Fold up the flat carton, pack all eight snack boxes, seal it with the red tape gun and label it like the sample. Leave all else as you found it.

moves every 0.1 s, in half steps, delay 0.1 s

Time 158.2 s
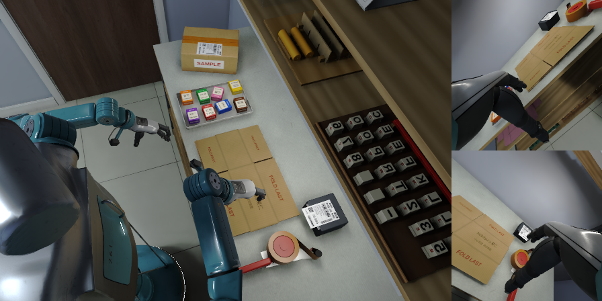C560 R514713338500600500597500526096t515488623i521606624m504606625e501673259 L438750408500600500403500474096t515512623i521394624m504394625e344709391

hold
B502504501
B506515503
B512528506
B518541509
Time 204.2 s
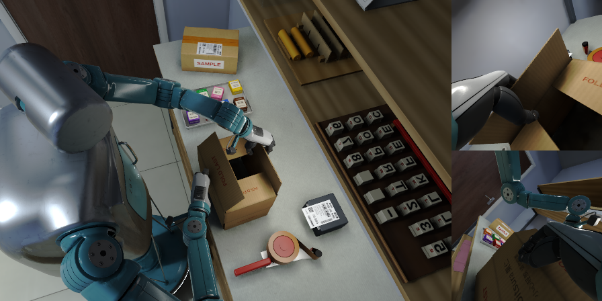C560 R487740367509577563511436576000t515541624i522551626m504549625e492700249 L533731387501600500400501490031t515476625i521431625m504430625e454707429

R499502499 Li500499500
hold
R499500499
hold
hold
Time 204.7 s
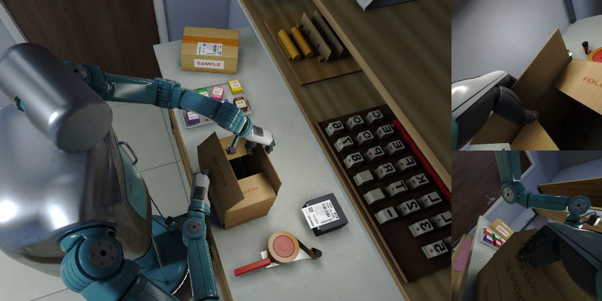C560 R486740367509577563511436576000t515541624i522551626m504549625e492700249 L533731387501600500400501490031t515476625i521431625m504430625e454707429

R504478490 L501486501t500504500i500495500m500496500
R508456480 L503468503t500510500i500490500m500490500
R519446479497500500500 L503448500t500515500i500485500m500485500
R529450486496500502500e527432492 L499438501499500501500t500518500i500483500m500483500e522466506
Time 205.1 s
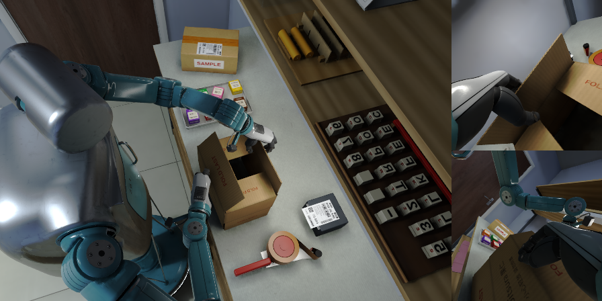C560 R488733364509577563511436576000t515541624i522551626m504549625e494693246 L533725387501600500400501490048t515484625i521422626m504421625e456704429

R539454493493500502500e533420503 L489444515499496507500t500518500i500483500m500483500e518458519
R545456498493500502500t500502499e533416508 L483460528499494513500i500488500e510458528
R548456498492500500500e527414511 L483480522499496510500e502474521
R545464498492500500500e520422513 L489494509
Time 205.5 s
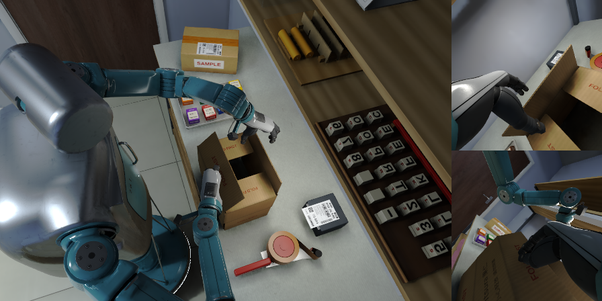C560 R497724362509580559511440580000t515541624i521551626m504549625e500676247 L530716391495600499401495488082t515502625i521405626m504405625e459697433

R537488501493502502500e515452513 L492500500
R529514507497506500500e511492518 L493500499
R520532508500512500500e508516518 L493500499
R513538506500516500500e506526517 L493500499
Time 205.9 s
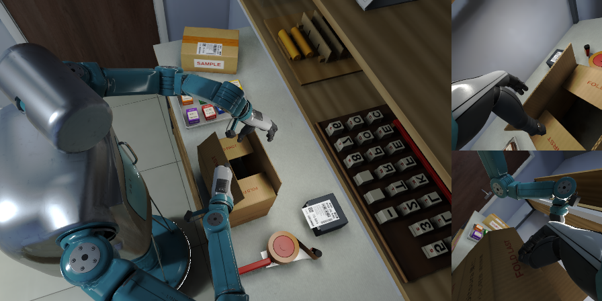C560 R504725363511582556515443581000t515541624i521551626m504549625e503672250 L528716391495600499401495487083t515502625i521404626m504404625e458697434

R509538505 L494500497
R506534503500504500500 L494500497
R504528501 L493500499
R500526500t501508497i499494497m500498499 L493500499
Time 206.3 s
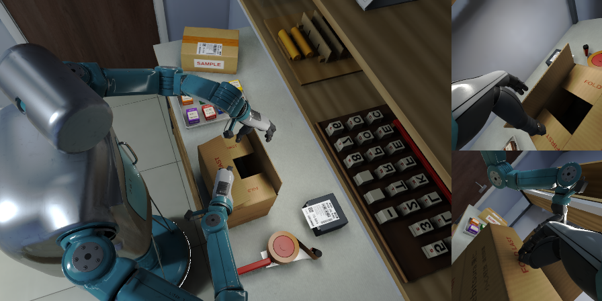C560 R505731364513582556519443580000t515542623i522551626m504550625e503677252 L527716391495600499401495487083t515502625i521404626m504404625e458698434

R499526499t503521491i498484493m500493496
R497530497t505532482i497476487m501489493
R497530497t506532482i497475486m501488493
R497526497t506527485i498475487m502488494
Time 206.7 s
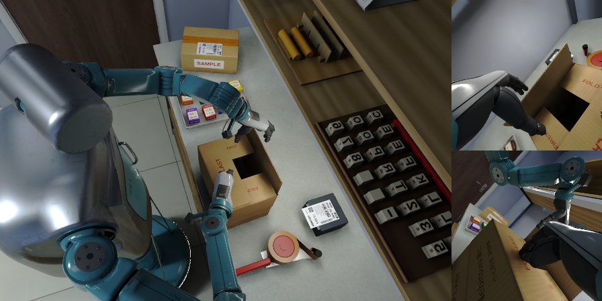C560 R505735363514581556519442579000t512548621i521549625m502549624e502681251 L526716391495600499401495487083t515502625i521404626m504404625e457698434

R498524496t506521489i498480490m503490496
Rt505516493i497484493m501491497
Rt504511495i498486494m500492497
Rt503507498i498489496m500494498
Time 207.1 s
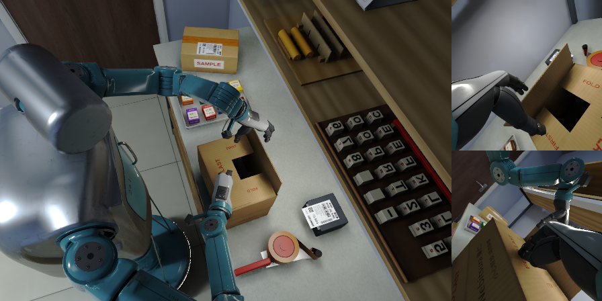C560 R505735363515581557518441579000t513548621i522549625m503550625e502682251 L526716391495600499401495487083t515502625i521404626m504404625e457698434

Rt503501500i498493497m501496499 L501500501
Rt503499501i501494498
R500522500m501496499 L496500499t500497500i500504500m500504500
R501520501 L486500495500498500500
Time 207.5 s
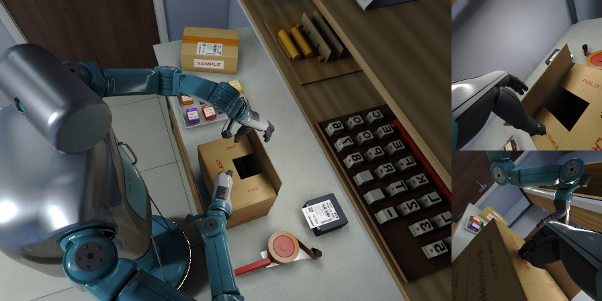C560 R505735363515581557518441579000t513549621i522552626m503551625e502682251 L526716390495600499401495488082t515502625i521405626m504405625e457698434

L481502494t500497500m500505500
L481502494t500497500i500503500m500503500
R499520501 L484502494t500497500i500499500m500505500
L485504492
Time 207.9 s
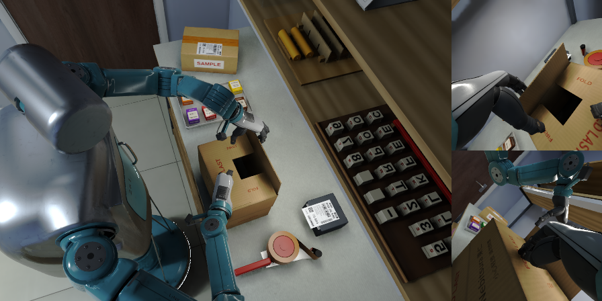C560 R505735363514581557519441579000t513549622i522552626m504551625e502681251 L522716389496600499401495487075t515498625i521406625m504410625e456700435

L483506492t500497500m499500500
L481508491m500499500
L484508491t500497500i500501500
L491506495i500504501m501503500
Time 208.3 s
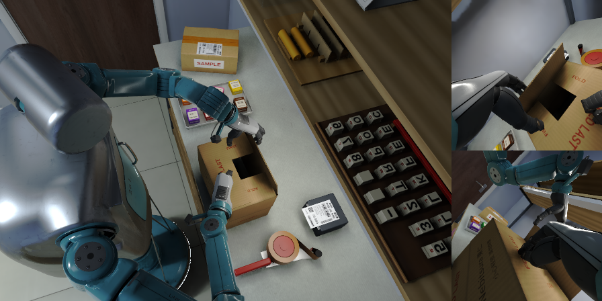C560 R505735363514581557519442579000t514549622i522552626m504551625e502681251 L518716387496600500401496486075t515495625i521403625m504407625e455701435

Lt500486500i500513502m501508500
Lt501472497i500523501m501513499
Lt502464493i500529499m500516498
Lt502475495i500523499m500511499
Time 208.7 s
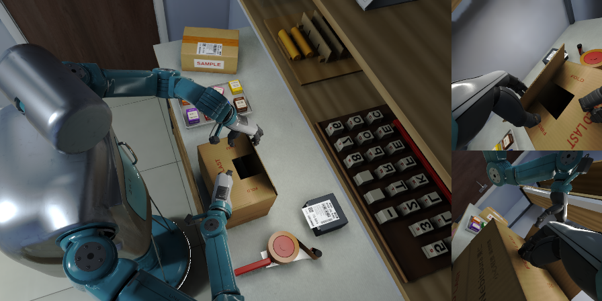C560 R505735363514581557519442579000t514548622i522552626m504551625e502681251 L518717387496600500401496486040t516471623i521415626m504418625e455701435

Lt499522502i501498499m500495501
Lt498532504
Li501491498
hold
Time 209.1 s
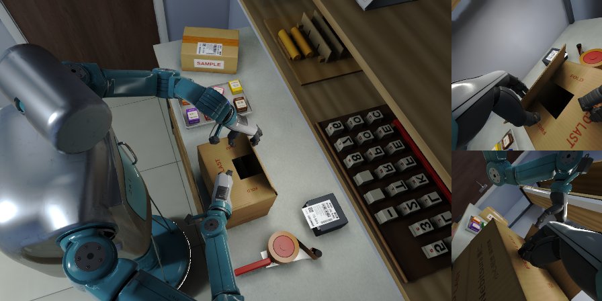C560 R505735363514581557519442579000t514548622i522552626m504551625e502681251 L517716387496600500401496486063t515490625i521411625m504413626e455701435

hold
Li500502500
L499504499t500498500i500504501
L491510495t501487499i500511501m500504499
L483518489t502474497i500520500m500509499
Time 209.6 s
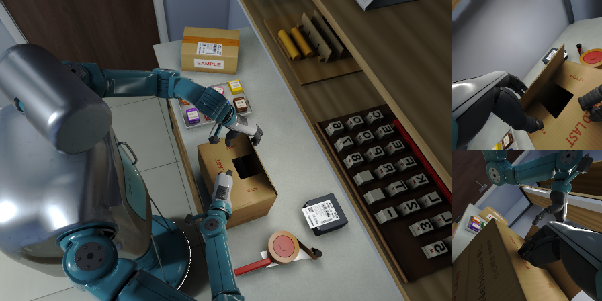C560 R505735363514581557519442579000t514548622i522552626m504551625e502681251 L517717387496600500401496486067t515493624i521409624m504412625e455702435

L478526488t503462492i500528498m500513498
L475530488t502473494i500524498m500510499
L478534491t499518502i500499500m500498501
L480540492i500491500
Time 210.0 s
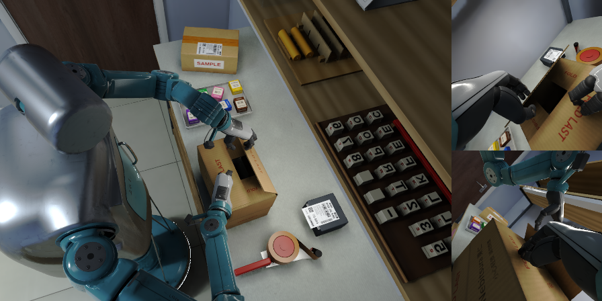C560 R505735363514581557519442579000t514548622i522552626m504551625e502681251 L513721385496600499401496486018t518458619i521427625m504424624e452705435

L487546496500502500500i500488501
R500518503 L494550497500502497500t499512501i501492500
R500508506 L499546501501500496500m500499500
R501494499t502498501m501497499 L499540501501500496500i500501500
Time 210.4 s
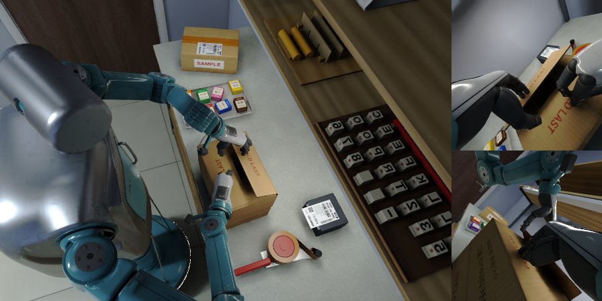C560 R505735363514581557519442579000t514548622i522552626m504550625e502681251 L511729384499600500401499487057t515488624i521414625m504419625e448710436

R510466474497498500500t502490502i499502500m500505500 L500532503i500503500m500497501
R521444441496498496500t501477503i500516501m499521502 L501526501500500500500e489504506
R537458418491496489500t501471502i500525500m500523500 L501524501i500503500
R547482410487492485500t501476501i499521500m500517499 L500526500m499496502
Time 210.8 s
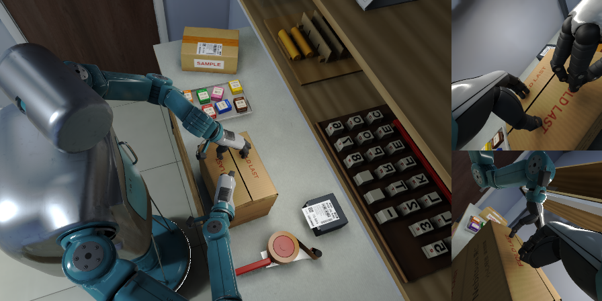C560 R508728355515582554517444581010t515535624i522558627m503561626e497671241 L511733384501600500401501487057t515489624i521415625m504419624e446711437

R554498408484490482500i499515499m501512499 Li500503500
R555504407483490480500 Lm500496501
R551512406482490478500m500505500 Lm500495501
R544524407481490477500 Lt501501500i499500500
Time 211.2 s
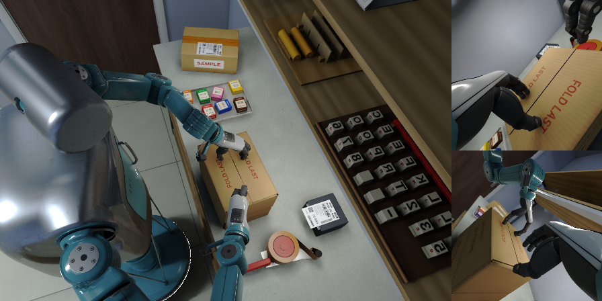C560 R519727335524585546504452587046t515517624i521577626m504577626e486670228 L511735384501600500401501487056t514489624i521418625m504418625e445711437

R529546415477488471500 L500512503500500500500
R511568423474488469500 Lt502501500i500499500m500495501
R494582432473486467500
R487590437473486467500 Lm500495501
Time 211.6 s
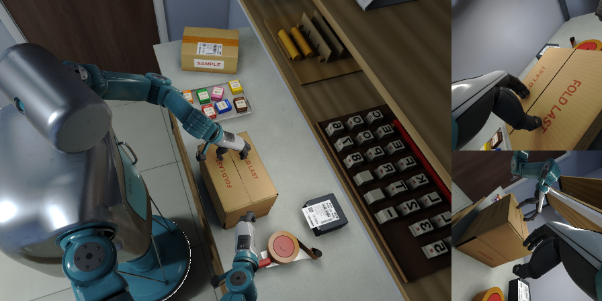C560 R524738317538586534487468594047t515516624i521578626m504578625e478673223 L511735384501600500401501487056t515489624i521418625m504418625e445712437

R484594440473486467500
R483592441473486467500
R486586450477488471500 Lt501502500
R490580458482490478500 L500512500t501502501m499495502
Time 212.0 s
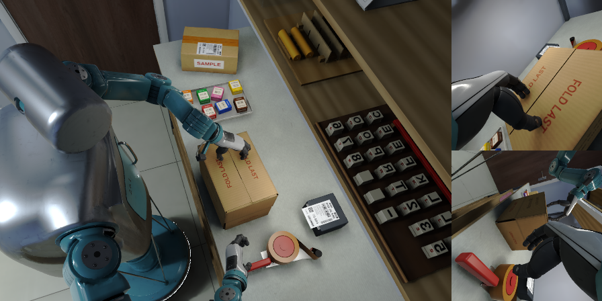C560 R521757304555580523472491596047t515516624i521578626m504578625e474677221 L511735384501600500401501487056t515489624i521417625m504417625e445712437

R495570473488494486500
R497560489
R497538497 Lt502502500
hold
